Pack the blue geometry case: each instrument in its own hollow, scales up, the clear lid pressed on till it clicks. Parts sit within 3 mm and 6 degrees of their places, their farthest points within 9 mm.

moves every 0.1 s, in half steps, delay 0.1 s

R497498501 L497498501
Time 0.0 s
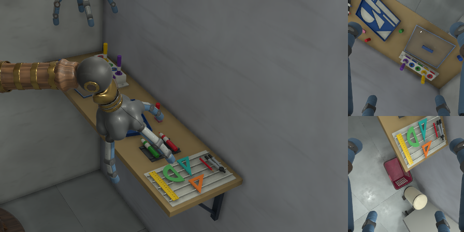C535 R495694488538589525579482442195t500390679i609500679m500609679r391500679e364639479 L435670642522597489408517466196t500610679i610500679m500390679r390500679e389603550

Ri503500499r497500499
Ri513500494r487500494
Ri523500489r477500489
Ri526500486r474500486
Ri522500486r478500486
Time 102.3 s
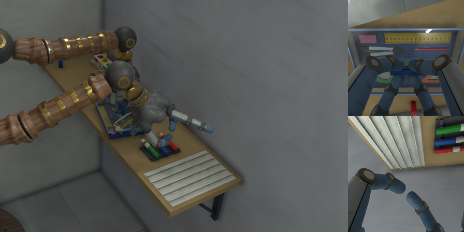C535 R520710526558579520526459587010t500485663i646500658m500515663r354500658e388690474 L475738596500600500408500540020t500521678i519501678m499481678r481500677e384658545

L497504501
L497510501m506511494r511507494
L497514501
L498516499498500499500
L498514499
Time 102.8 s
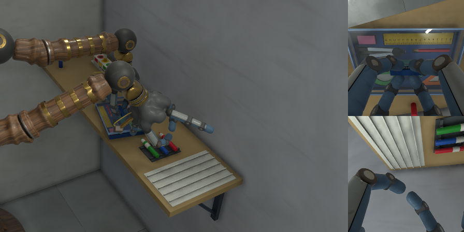C535 R520710526558579520526459587010t500485663i646500658m500515663r354500658e388690474 L475740596500600500408500540020t500521678i520501678m499481678r481500677e384659546

L497510501
hold
L496502503
hold
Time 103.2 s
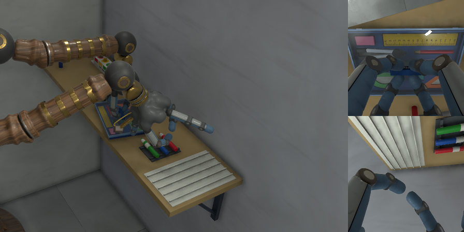C535 R520710526558579520526459587010t500485663i646500658m500515663r354500658e388690474 L476742596500600500409501540020t500521678i520501678m499481677r481500677e384659546

hold
hold
L497502501
L497506501
L497510501500500500500
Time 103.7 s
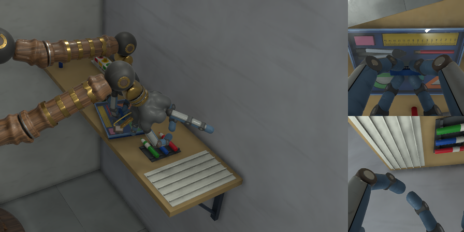C535 R520710526558579520526459587010t500485663i646500658m500515663r354500658e388690474 L475743596500600500408500540020t500521678i520501678m499481678r481500677e384659547

L497518501
L497522501
L497528501i488499494m501512494r512500494
L497530501
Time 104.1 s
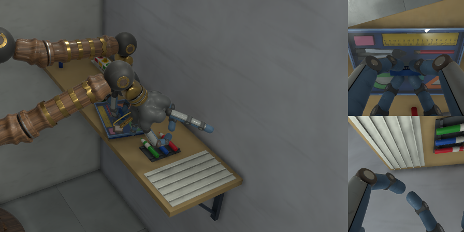C535 R520710526558579520526459587010t500485663i646500658m500515663r354500658e388690474 L476743596500600500408500540020t500521677i519501677m499481677r481500677e385659547

L495532502
hold
hold
L495524502
L495518502
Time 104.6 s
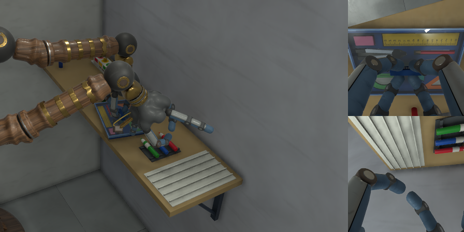C535 R520710526558579520526459587010t500485663i646500658m500515663r354500658e388690474 L476743596500600500408500540020t500521677i519501677m499481677r481499677e385659547

L496510500
L496502500
L496496500
L496492500e506494497
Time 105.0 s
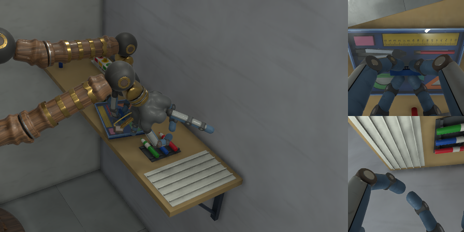C535 R520710526558579520526459587010t500485663i646500658m500515663r354500658e388690474 L476743596499600500408500540020t500521677i519501677m498481677r481499677e384660547

L497490501
L497488501
hold
hold
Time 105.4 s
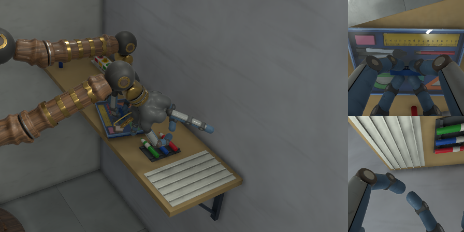C535 R520710526558579520526459587010t500485663i646500658m500515663r354500658e388690474 L475742596500600500408500540020t500521677i519502678m499481677r481499677e384659546

hold
L498500499
L498504499
hold
L497500501t500494497i491498495m501509495r509502495
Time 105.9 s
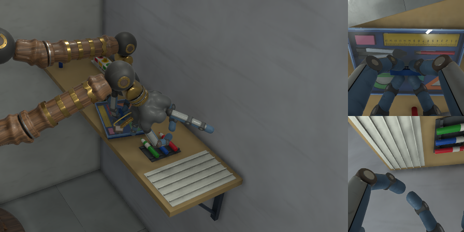C535 R520710526558579520526459587010t500485663i646500658m500515663r354500658e388690474 L475743596500600500408500540020t500521677i519502677m499481677r481499677e384659546

Lt500498499i497499498m501503498r503501498
L497498501t500501500i501500500m500499500r499500500
Lt500501500i501500500m500499500r499500500
Lt500502500i502500500m500498500r498500500
Lt500502500i502500500m500498500r498500500
Lt500506500i507499500m501493500r493501500
Lt500510501i510499501m501490501r490501501
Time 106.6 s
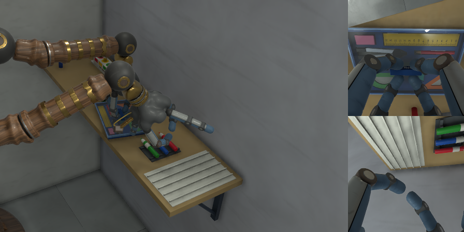C535 R520710526558579520526459587010t500485663i646500658m500515663r354500658e388690474 L476743596500600500408500540028t500525678i523502678m498478678r477498678e384659546

Lt500508501i509499501m501491501r491501501
Li506499501m501494501
Lt500503501
Lm501498500
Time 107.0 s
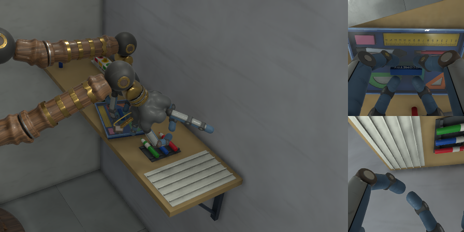C535 R520710526558579520526459587010t500485663i646500658m500515663r354500658e388690474 L476743596500600500408500540044t500532679i532501679m500468679r468499679e384659546

L497498501
L497496501
L497494501
hold
Lt500499500
hold
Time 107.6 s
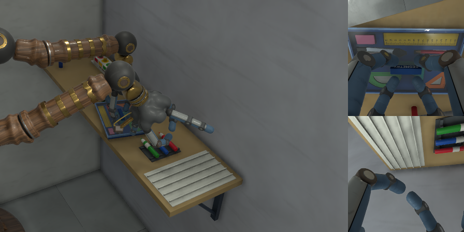C535 R520710526558579520526459587010t500485663i646500658m500515663r354500658e388690474 L475742596500600500408500540046t500533679i532501679m500468679r468499679e384659546

hold
L496490503
L495478502500500496500
L491460504501500489500
L484444509503500481500
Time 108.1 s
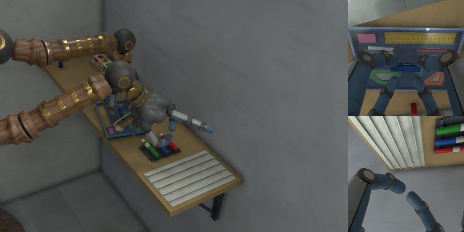C535 R520710526558579520526459587010t500485663i646500658m500515663r354500658e388690474 L475738596504600500409503540045t500532679i532501679m500468679r468499679e382660544

L477430513504500471500e441528462
L471422516506500460500e422536463
L467420519506500455500e408546473
L465424522508500452500e400550487
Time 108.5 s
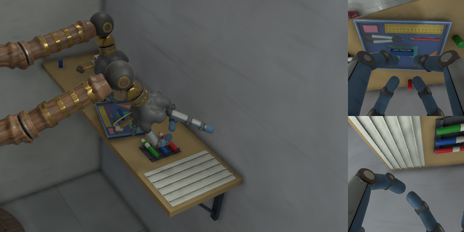C535 R520710525558579520526459587010t500485663i646500658m500515663r354500658e388690474 L470721599532595504413527541045t500532679i532500679m500468679r468499679e364669536

L468438521507500454500
L474452518506500460500
L481474515503500472500
L488494510502500483500
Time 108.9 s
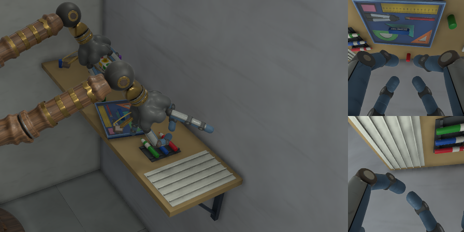C535 R520710526558579520526459587010t500485663i646500658m500515663r354500658e388690474 L466710603558581508424549543045t500532679i532500679m500468679r468499679e344678537

L493502505502500492500
hold
hold
hold
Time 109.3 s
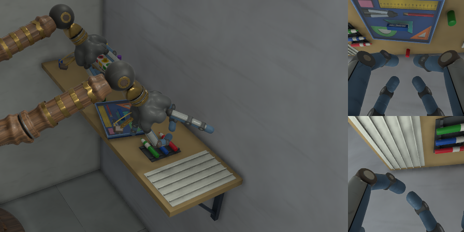C535 R520710526558579520526459587010t500485663i646500658m500515663r354500658e388690474 L466710604560579509426552543045t500532679i532500679m500468679r468499679e341679537

hold
hold
hold
hold
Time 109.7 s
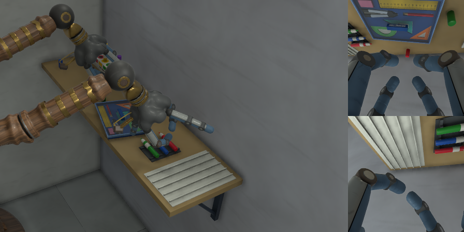C535 R520710526558579520526459587010t500485663i646500658m500515663r354500658e388690474 L465710604560579509426552543045t500532679i532500679m500468679r468499679e341679537

hold
hold
hold
hold
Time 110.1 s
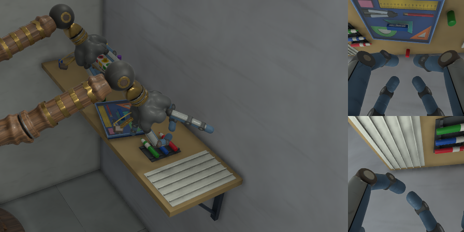C535 R520710526558579520526459587010t500485663i646500658m500515663r354500658e388690474 L465710604560579509426552543045t500532679i532500679m500468679r468499679e341679537

done
